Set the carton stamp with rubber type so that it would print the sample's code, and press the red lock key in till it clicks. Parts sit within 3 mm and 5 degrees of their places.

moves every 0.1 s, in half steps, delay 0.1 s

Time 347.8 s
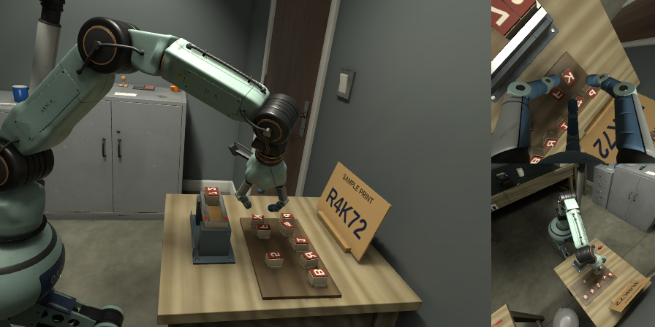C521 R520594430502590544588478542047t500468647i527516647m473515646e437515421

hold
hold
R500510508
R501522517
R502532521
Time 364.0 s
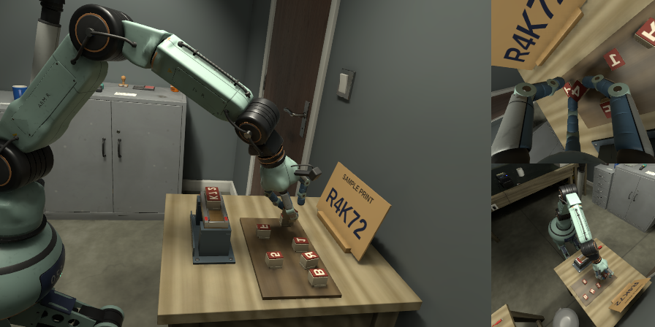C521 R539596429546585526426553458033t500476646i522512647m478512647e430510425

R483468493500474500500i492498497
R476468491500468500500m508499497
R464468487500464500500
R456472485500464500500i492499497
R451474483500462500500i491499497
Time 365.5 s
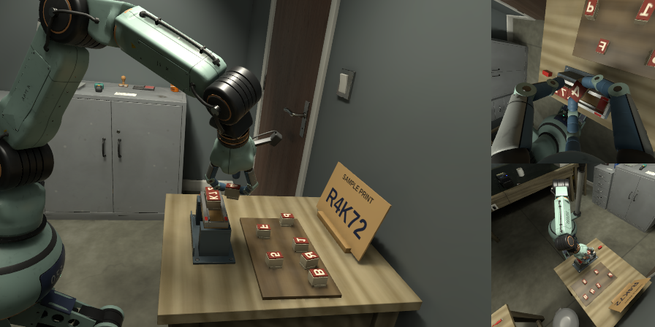C521 R500580417504585553495553415033t500476646i522512647m478512647e420504419

R467506490499464502500
R479508494499470502500m512498497
R487510496499478502500i489499497
R492508498500488500500
Ri488499497m512498496
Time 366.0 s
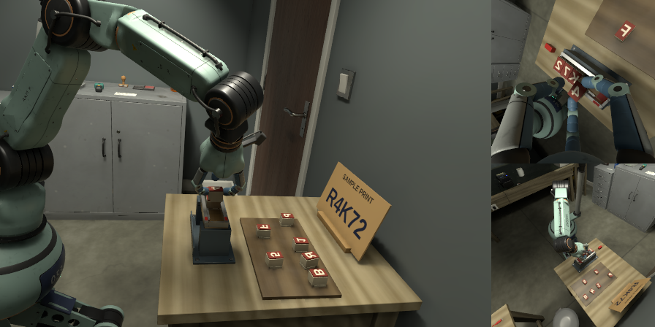C521 R493582415490585552517553417033t500476646i522512647m478512647e423506418

R500500500
Ri487499496m512499495
R502502501
R502508501
R504514499m513499495
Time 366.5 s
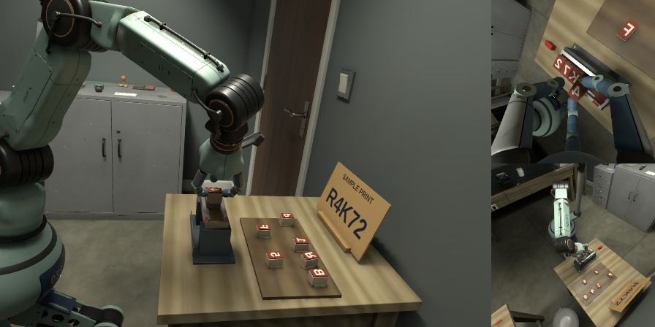C521 R493583415490585552518553417033t500476646i522512647m479512647e423506418

R504518501i487498495
R499520502500502500500
R499518502i486498495
R502512501i486498495
R502508501m514498495
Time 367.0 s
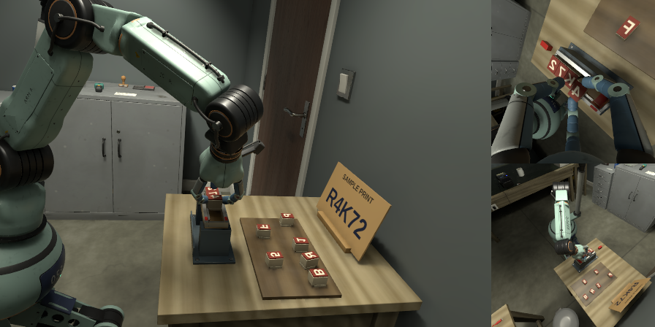C521 R493587416490585552517553417033t500476646i521512647m479512647e424507417

R504506501
R504506501i486498494
R501508502
R499510504m515499495
R499508504
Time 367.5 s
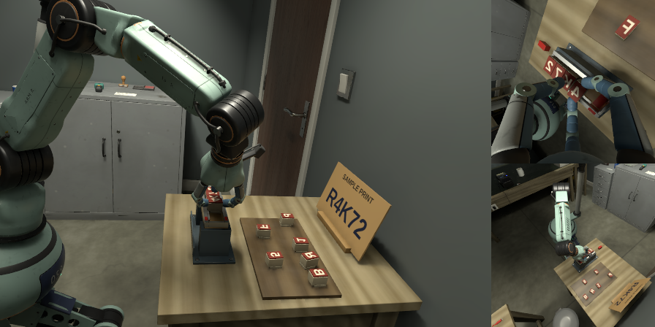C521 R493590416490585552517553417032t500476646i521512646m478511647e425507417

R499504504m516499495
R499502504
Ri486498495
Rm516499494
hold
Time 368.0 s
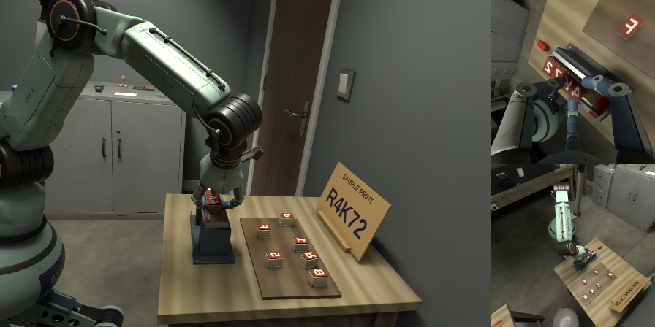C521 R493590417490585552517553417032t500476646i521512646m478512647e425507418

Rm517499494
Rt500494500i491502496m511502495
R501500502t500490500i496504497m506505496
R501500504i497505497m505506496
Ri498504498m503505497
R499500502i500502499m502503498
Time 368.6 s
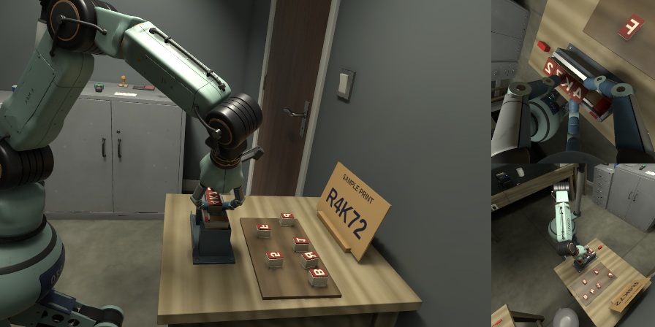C521 R493590417490585552517553417043t500467647i522517645m478517645e424507418

Ri500502499m502502499
Ri501501500m501502500
Ri502501500m500502500
Ri503501501m499502501
Ri505499502m498501501
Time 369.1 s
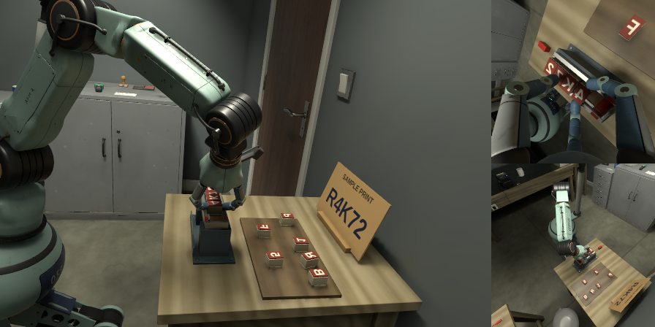C521 R493590417490585552517553417047t500466646i524519645m477519644e424507418

Ri505498502m498501502
R500496500m497500502
R502480501i503499501m497500502
R504462499501504496500m496498501
R509456498501512488500i501500500m497497500
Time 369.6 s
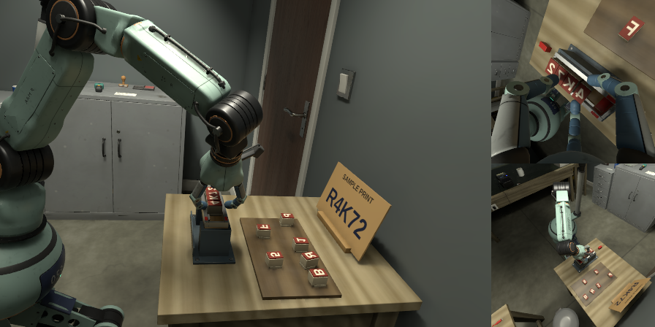C521 R493587417490585552517553417051t500466646i529517647m473520647e423506418

R513458498501518482500i499500500m500497500
R522462496499522477500t500504499i494497498m505495498
R529464494497526474500t500501500i499500500m500499500
R533472493495526476500t500504499i496497499m504498499
R540478493490528476500t500500501i501501501m499501501
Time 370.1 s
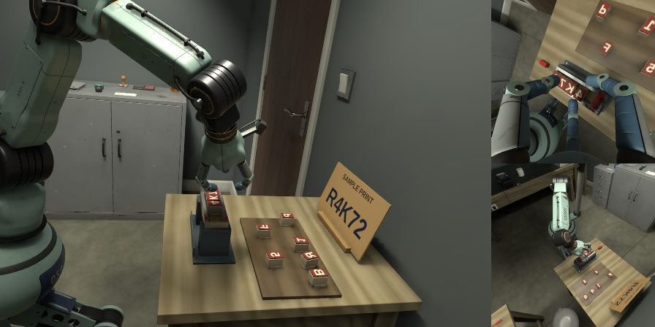C521 R500576416517585550510549413046t500468646i527516646m474515646e413500422

R546484493486528477500
R548490493483526478500
R550496492480526482500
R553502490478528483500
R555506491477526487500
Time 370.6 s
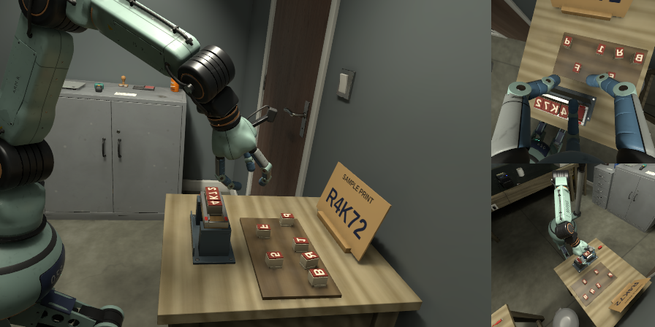C521 R514574413544585529495534406047t500469647i527516647m473516647e408498426

R555512491476526491500
R555516491475526493500
R553518490474526495500
R548520491475524499500
R546520493477524501500
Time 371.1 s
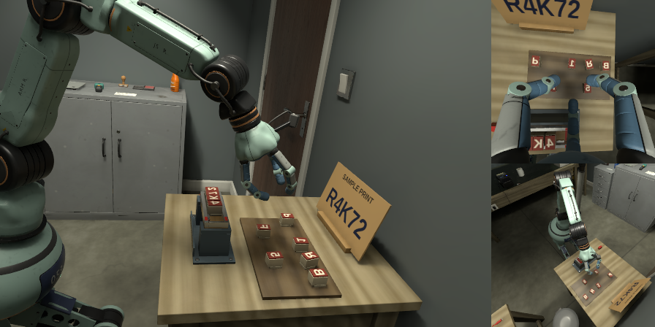C521 R528577410553585498474514405047t500469647i527516647m473516647e414501427

R546526493476524505500
R544528492475526507500
R542530492476526510500
R538532490478526512500
R534536491479526515500
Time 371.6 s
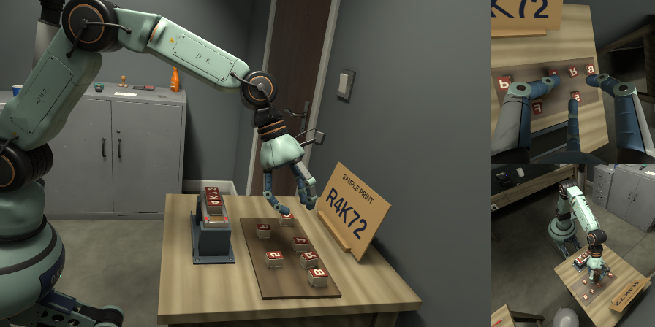C521 R540585407542585468453491412047t500469647i527516647m473516647e432511430

R527536493482526518500
R519536493487520515500
R512532495493514510500
R503518497496508505500
hold
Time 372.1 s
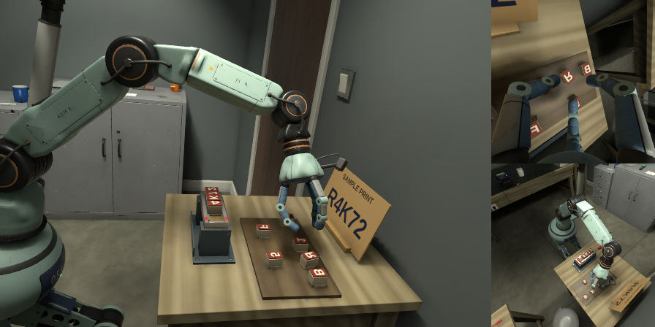C521 R545594405523585452440474425047t500469647i527516647m473516647e445524432

hold
hold
R505510491500498500500
R509522482
R511534478
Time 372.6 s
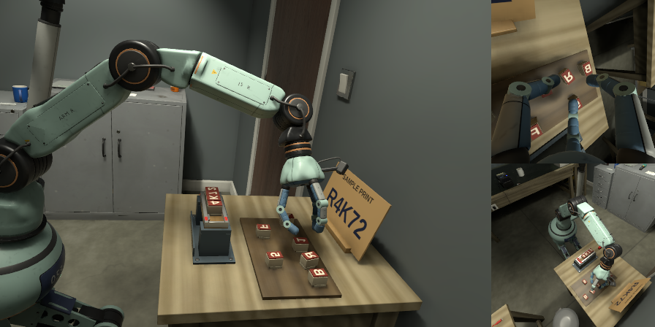C521 R546596403523584452440473425047t500469647i527516647m473516647e446525431

R510538480
R509538482
R509532484
R505526489
R504516493
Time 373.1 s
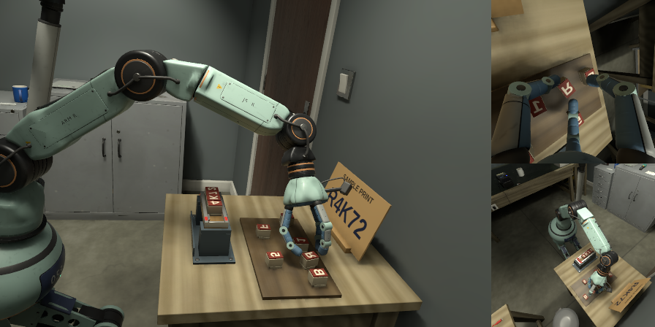C521 R548605398523584452440473425047t500469647i527516647m473516647e450529430

R501508496
hold
hold
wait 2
Rt500506500i495497500m504497500
hold
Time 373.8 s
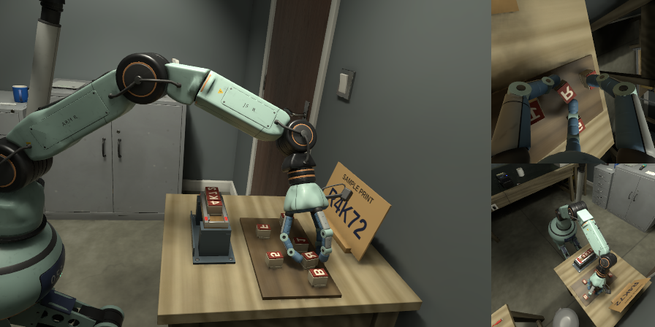C521 R548607397523584452440473424045t500470647i527516647m474515647e450529429

Rt500506500m505497500
Rt500502499i498499499m502499499
Rt500505498i495497498m506497498
Ri495497498
R500498500m505496498
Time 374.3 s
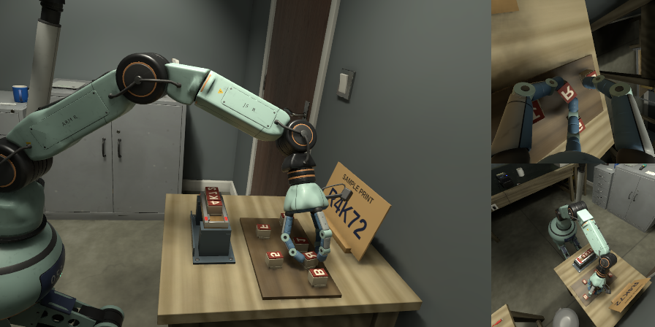C521 R548607397523584452440473424033t500475646i520512645m478514646e450529429

R500494500t500504499m504495498
R500486500
R500478500i499499500
R500470500
R500466500
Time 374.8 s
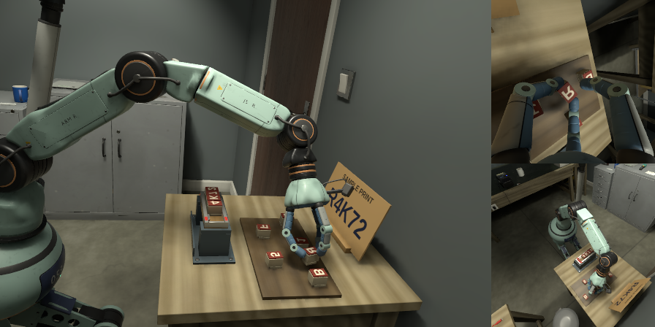C521 R548602397523584452440473424031t500475646i517510645m479514646e449528429

R500468500
R500474500
R500484500m503494499
R500494500
hold
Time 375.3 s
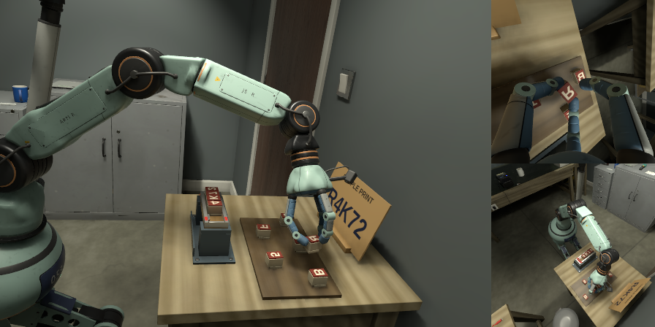C521 R548596397523584452440473424031t500475646i517510645m478513647e448527429

hold
R498490501500488500500
R494480500500478500500
R490478499500472500500
R489482501500466500500
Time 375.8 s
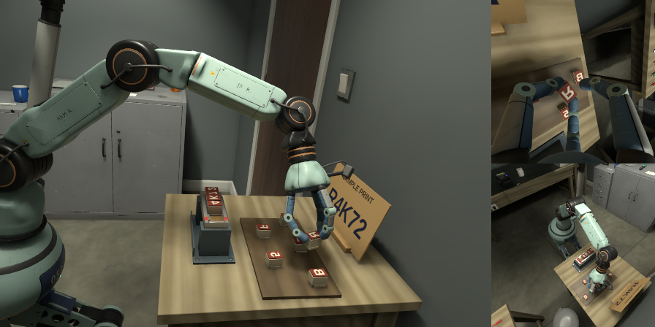C521 R547593398530584455451473417031t500475647i517510645m478513647e444522429

R487484502500462500500
R483484501500462500500
R480486503500462500500
R480486503502462501500
R479486502502462501500
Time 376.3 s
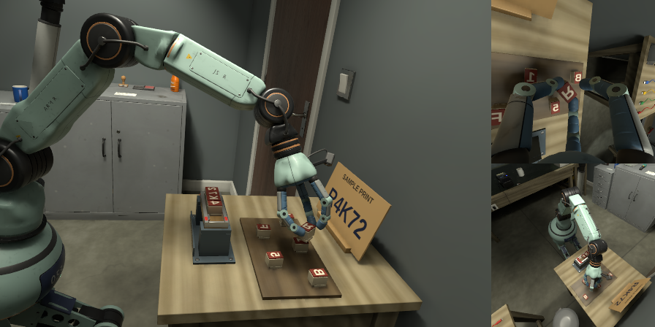C521 R543589399544584469484473405031t500475647i517510645m478513647e433512427

R476488503500462500500
R476488505500464500500
R474488505499462502500m504494498
R472490504501462502500
R472490504502464501500
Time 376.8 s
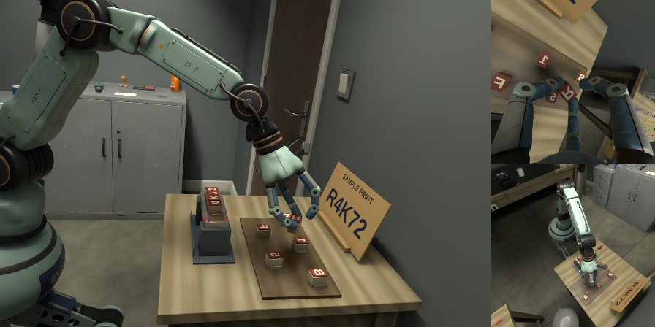C521 R536586400552584486518473405031t500475647i517510645m478513647e423505425

R474490505500464500500
R472490504500464500500
R471492506500464500500
R469492506500462500500
R467492505499460502500
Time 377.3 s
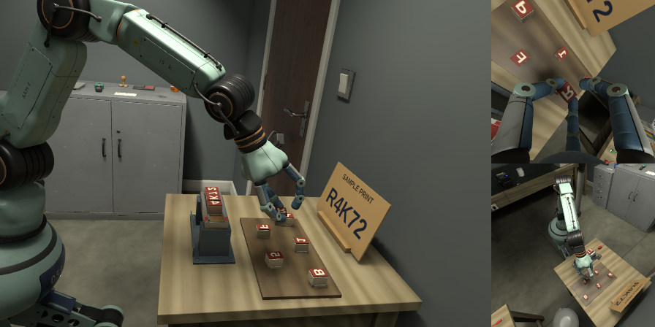C521 R529583402554584504548473417031t500475647i517510645m477513647e416502424

R467492505499460502500
R467494507500462500500
R467494507500462500500
R467494505500462500500
R469496506500462500500
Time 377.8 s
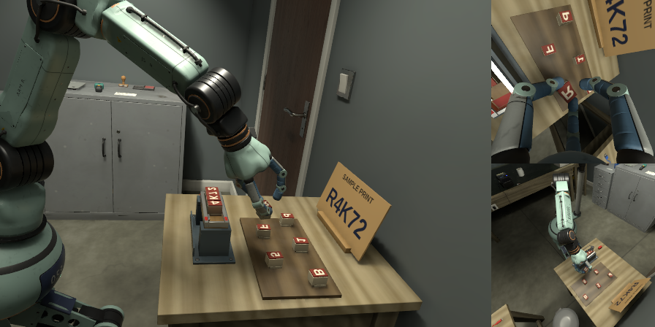C521 R519581404549584523575473439031t500475647i517510645m477513647e413500423

R469496506500462500500
R467498505501462502500
R469498506499462502500
R471498506500462500500
R471498506500462500500
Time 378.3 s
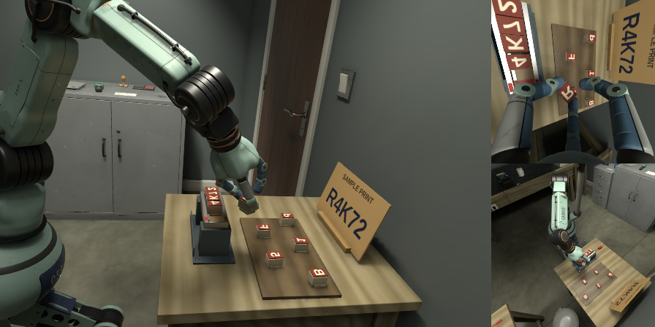C521 R510580406538584539591473470031t500475647i517510645m477513647e413501421

R472498504499462502500
R474500503501464502500
R476500503502464501500
R476500505500462500500
R476502505500462500500
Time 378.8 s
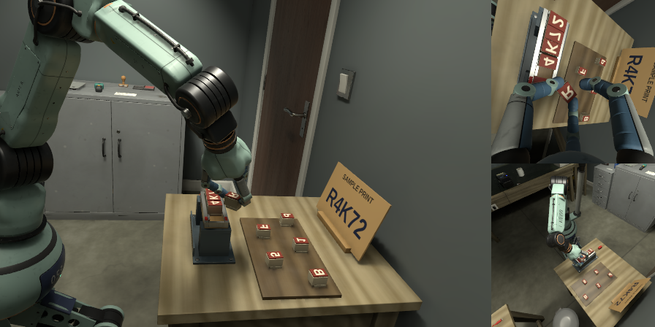C521 R502580408522584550596473504031t500475647i517510645m477513647e416502418

R480502505500462500500
R482502503499462502500
R484504504499464502500
R484504504500462500500
R487504502500462500500m505494497
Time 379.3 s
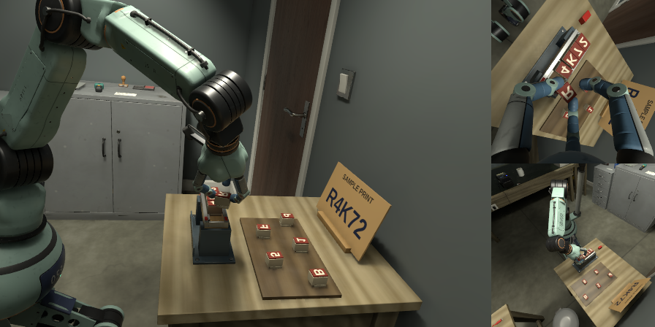C521 R497581409503584554588473538031t500475647i517510645m477513647e421505416

R491504504500464500500
R493506502500470500500
R493508502500478500500
R496506501500488500500
hold
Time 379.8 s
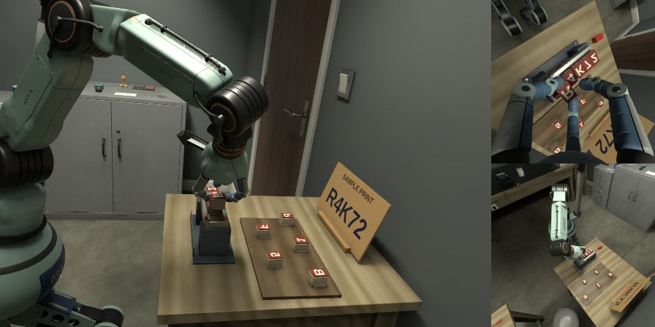C521 R494582410490584553577473558031t500475647i517510645m478513646e425508415

hold
hold
R497508503
R496516505
R496520505
R499520502
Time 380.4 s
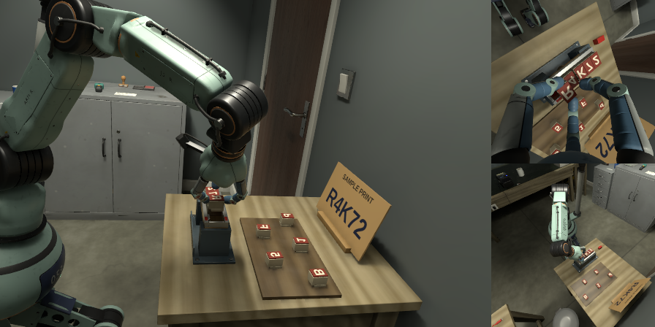C521 R494585411490584553577473558031t500475647i517510645m478513646e426508415

R500516500
R500512500
R503508503
R505506504
R502506501
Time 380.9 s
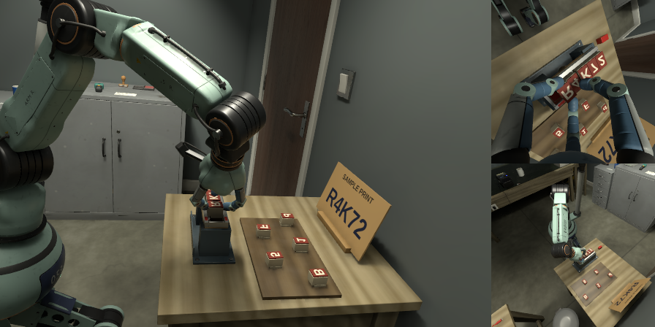C521 R494588411490584553577473558031t500475647i517510645m478513646e427509415

R500508500
R499508502
R499506504
R499504504
R499502504
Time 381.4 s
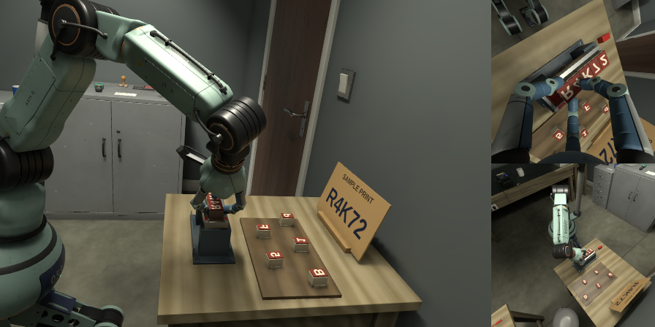C521 R494590412490584553577473558031t500475647i517510645m478512646e427509415

hold
hold
R499502504t500503499m503496499
Rt500501500m501499500
R499500504t500499500i501501500m499501500
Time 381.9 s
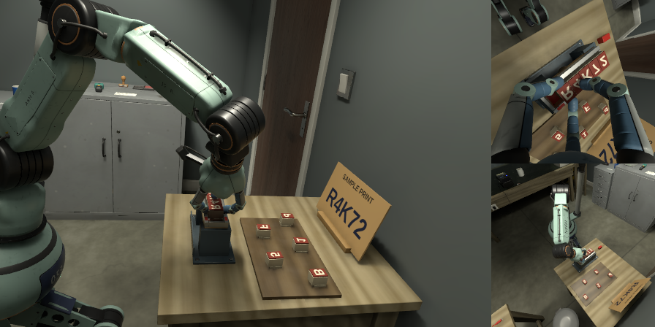C521 R494590412490584553577473558032t500475647i517510645m477513646e426508415

R501500504t500497500i503502500m497502500
R501500504t500495500i505503500m496502500
Rt500491500i509505501m493504500
Rt500493500i509505502m496503500
Rt500494500
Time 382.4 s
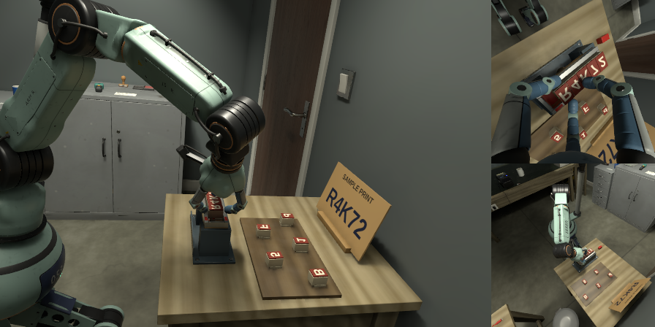C521 R494590413490584553577473558048t500466647i525514646m471516647e426508416

Rt500499500i504502501
Rt500501500i502501500
R500498500
R497484503500504500500
R496468507500510500500
R494464513498520499500
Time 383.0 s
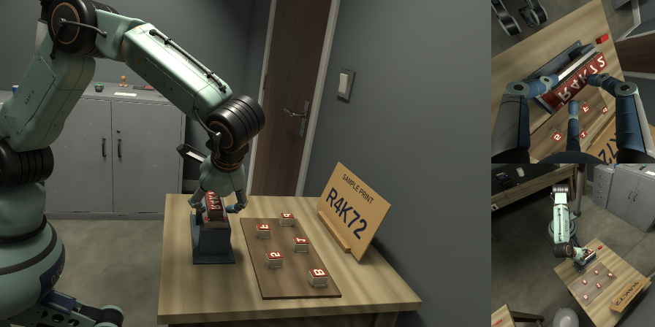C521 R494588413491584553578473557051t500466647i529517646m471517647e424507416

R491468516498528499500t500501500i499500500m501499500
R487474521498532501500t500505499i495497499m505497499
R488478528498536501500t500501500i499500500m500499500
R485484535498536499500t500504499i496497499m504497499
R482488539498536499500t500499500i501501500m499500500
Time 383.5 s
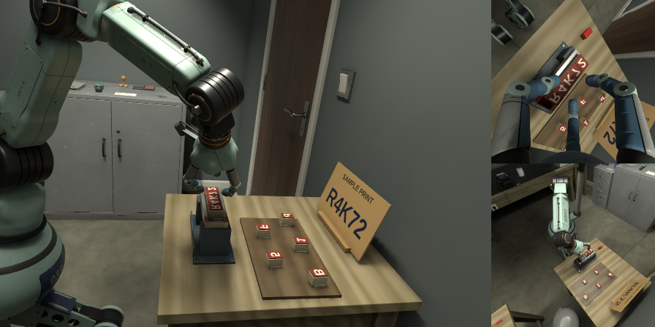C521 R491580419506585552591474532046t500469646i526515646m473515646e411499423

R481492542498538501500
R481496544498538501500i502501501
R480502546498536501500
R480504548498536501500
R482508549498536501500
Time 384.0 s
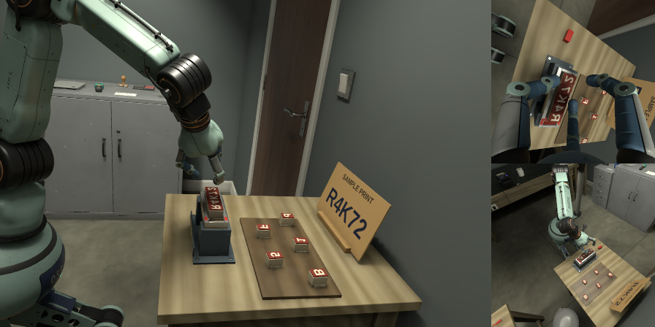C521 R487580431522587544597475499047t500468646i528516647m473515646e394494431

R481510551498536501500
R482514549499536502500
R482516549499538502500
R483520545498536501500
R484520541498534501500
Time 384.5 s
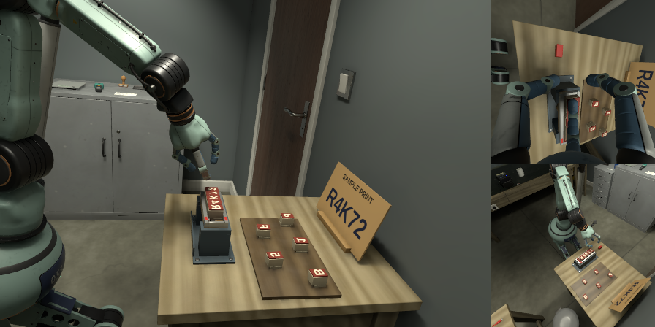C521 R482583444535588532591476466047t500468646i528516647m473515646e380492432

R487520538499532502500
R488520532499530502500
R492518529499528502500
R493518525499526502500
R494520521499526502500
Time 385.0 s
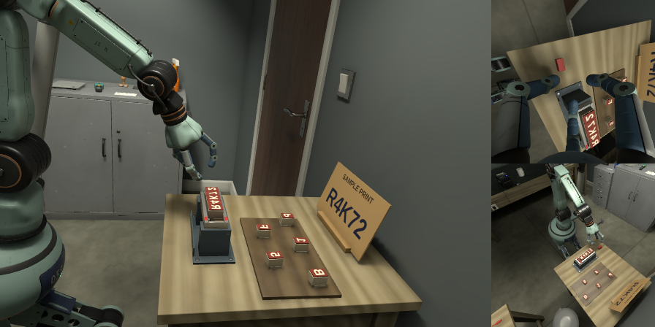C521 R479589454541589520578477442047t500468646i528516647m473515646e377492428

R497518518501526502500
R497518516501526502500
R498520514499526502500
R501522511500524500500
R502522507500520500500
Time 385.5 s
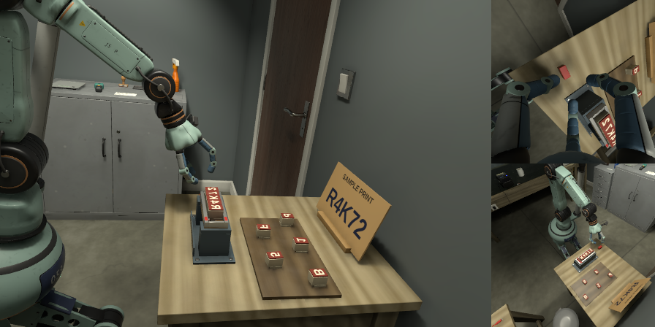C521 R478594458543590510563478425047t500468646i528516647m473515646e382492426

R501514504
hold
hold
hold
R508514502500502500500
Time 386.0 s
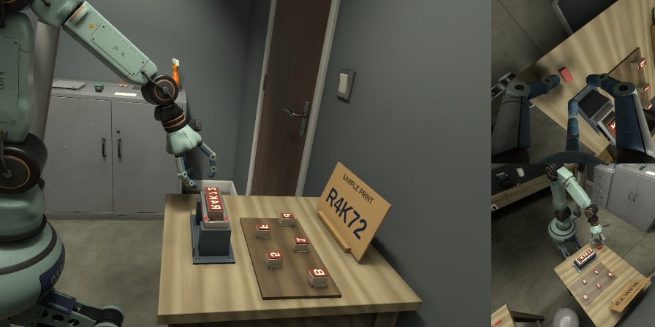C521 R478597459544590507558478421047t500468646i528516647m473515646e384492427

R515526505
R519536508500502500500
R519540508
R515538505
R512534503
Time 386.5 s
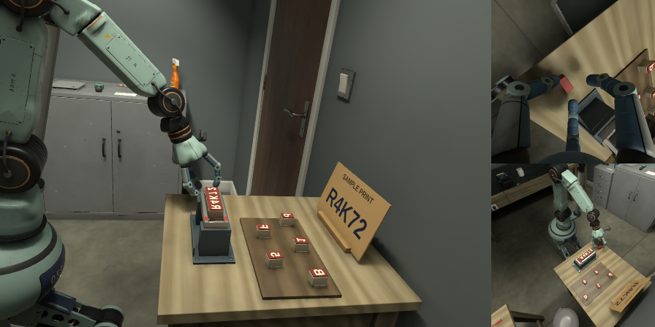C521 R483606460543590506556478420047t500468646i528516647m473515646e394494430

R508526502
R506518502
R504510499
hold
hold
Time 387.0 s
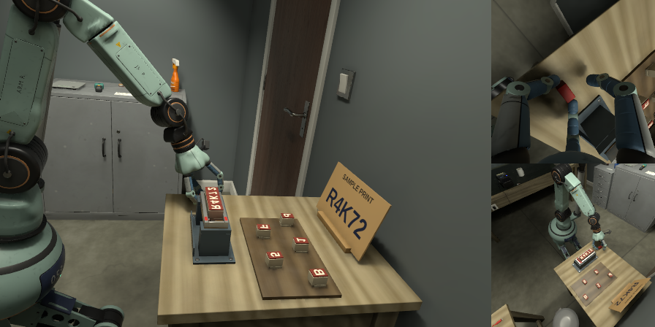C521 R484611460544590506556478420047t500468646i528516647m473515646e398495432

hold
R500498500
R500496500t500504501i495497500m504498501
R500496500
Rt500505500i495497500m504498500
Ri498499500
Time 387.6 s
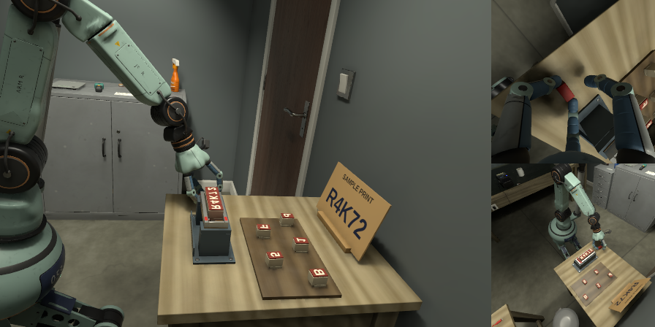C521 R484610460544590506556478420039t500472647i523513647m476514647e397495432

Rt500505498i495497498m506497498
Rt500505499i494497498m507496498
Rt500505499
R500496500i497498499m504496498
R500490500t500505498m503495498
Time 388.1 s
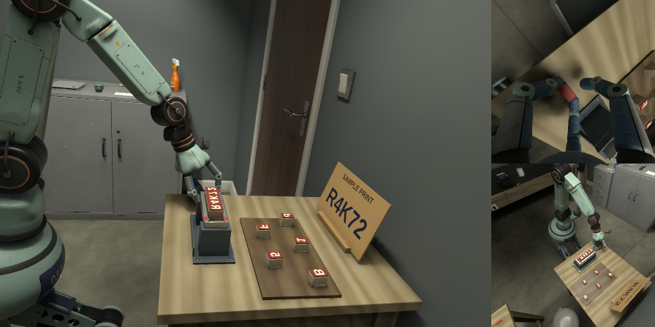C521 R484610460544590506556478420031t500475647i517510645m480514646e397495432

R500480500
R500474500
R498470499
R499466502
R499470502
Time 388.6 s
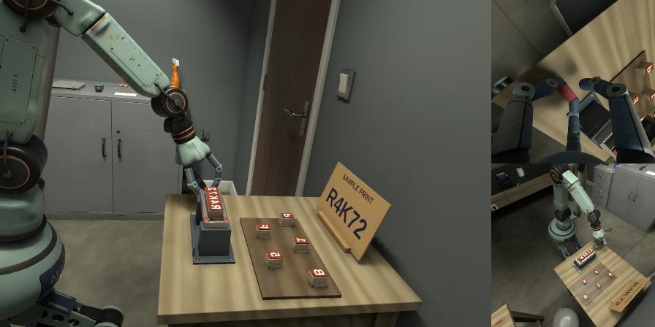C521 R484602460544590506556478420030t500475646i517510645m479514646e392494430

R500478500
R500490500
hold
R500500500m503493498
hold
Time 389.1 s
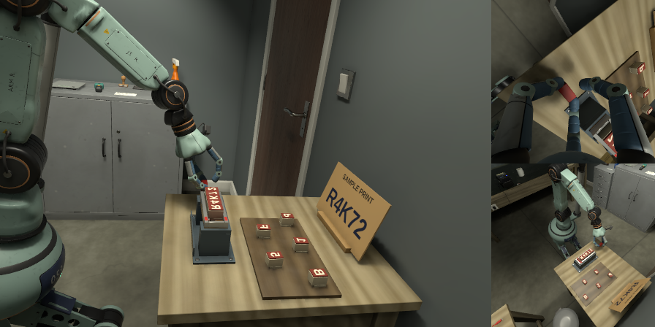C521 R484599461544590506556478420030t500475646i517510645m479514646e391493429

R501496498500502500500
R501480496500506500500
R502464494500512500500
R501454488500524500500
R504452478500532500500
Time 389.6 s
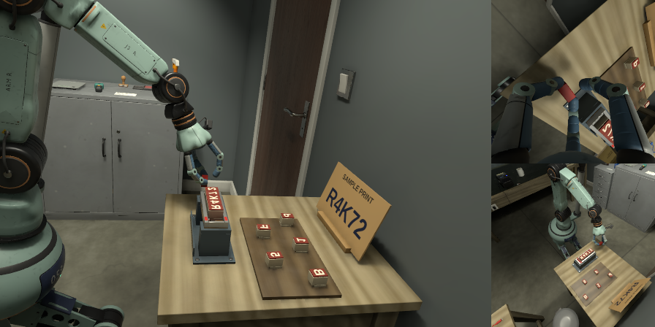C521 R484593459544590502548478415031t500475646i517510645m479513646e387493428

R507454469500534500500
R509458463500536500500
R509462455500538500500
R511466447500538500500
R513470443498536499500
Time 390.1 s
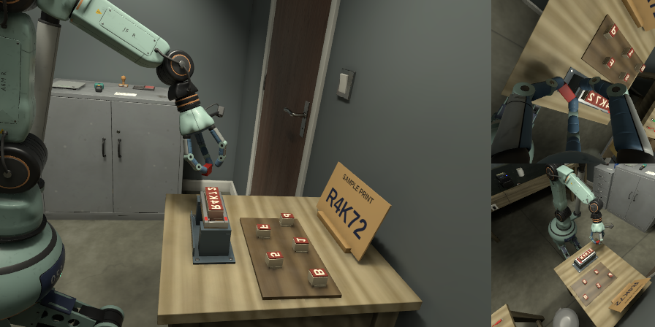C521 R487581447542590487516479404031t500475646i517510645m479513646e384493427

R514476439498536499500
R515480436500538500500
R515484434500538500500
R515488434498536501500
R513492433498538501500
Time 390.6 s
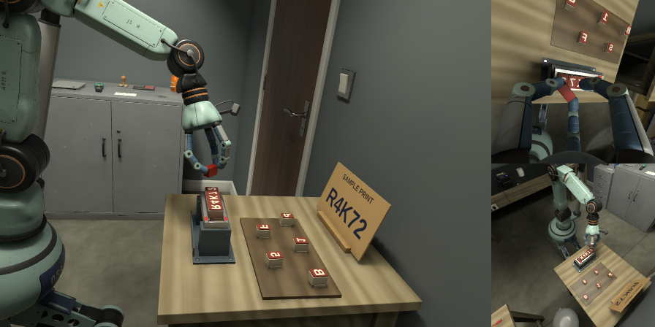C521 R490576429534590474482479404031t500475646i517510645m479513646e387493429

R515496436498538499500
R515500436498536499500
R514504439498536499500
R513510443498538499500
R513512450500538500500
